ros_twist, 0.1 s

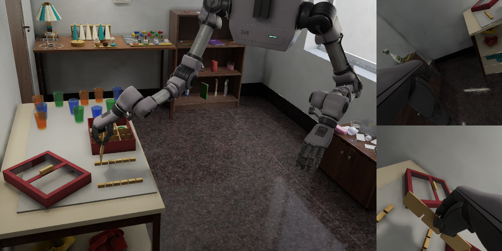R 583 -444 137, 5 -7 -100, 68 -73 9, 0, tips 15 41 123, 21 53 125, 5 51 124, -12 42 56, -28 39 52. L 349 320 193, 0 0 -100, -96 28 0, 96, tips 15 12 123, 26 -105 124, 5 -106 125, -16 -106 122, -40 -102 103. Base. Camera 1550 394 862, -81 -38 -45, -45 89 6

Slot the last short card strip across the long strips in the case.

right_twist: {linear: {x: -0.129, y: -0.087, z: 0.001}, angular: {x: 0.01, y: 0.00, z: -0.64}}
right_gripper: {position: 0.000}
right_thumb: {thumb_x: 0.000, thumb_y: 0.000, thumb_z: 0.000}
right_index: {index_x: 0.000, index_y: -0.010, index_z: -0.008}
right_middle: {middle_x: 0.000, middle_y: 0.000, middle_z: 0.000}
right_ring: {ring_x: 0.000, ring_y: 0.000, ring_z: 0.000}
right_little: {little_x: -0.004, little_y: 0.016, little_z: -0.015}
left_twist: {linear: {x: 0.000, y: 0.000, z: 0.000}, angular: {x: 0.00, y: 0.00, z: 0.00}}
left_gripper: {position: 0.096}
left_thumb: {thumb_x: 0.000, thumb_y: 0.000, thumb_z: 0.000}
left_index: {index_x: 0.000, index_y: 0.000, index_z: 0.000}
left_middle: {middle_x: 0.000, middle_y: 0.000, middle_z: 0.000}
left_ring: {ring_x: 0.000, ring_y: 0.000, ring_z: 0.000}
left_little: {little_x: 0.000, little_y: 0.000, little_z: 0.000}
cmd_vel: {linear: {x: 0.000, y: 0.000}, angular: {z: 0.00}}
